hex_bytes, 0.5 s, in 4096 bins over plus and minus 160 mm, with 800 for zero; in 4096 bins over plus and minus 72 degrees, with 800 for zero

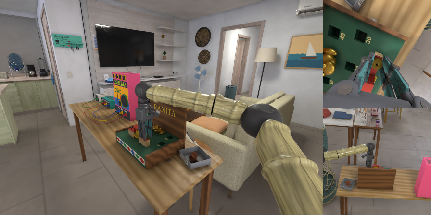R -84 365 692, 0 100 -1, -69 -1 -73, 24. Base. Camera 433, 0 30 95, 100 0 0

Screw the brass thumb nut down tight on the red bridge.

7FF80180D803800E07E16800800800
